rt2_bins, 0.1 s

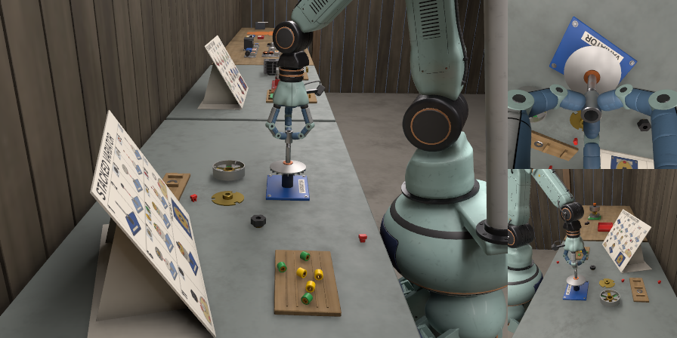R 273 -141 140, 1 -1 -100, -4 100 -1, 15, tips 0 -16 132, 13 7 132, -14 7 132. Base. Camera 306 1012 512, 5 -93 -37, -100 -5 0

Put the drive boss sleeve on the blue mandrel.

0 128 128 125 128 128 128 254 128 128 128 128 128 128 128 128 128 128 128 128
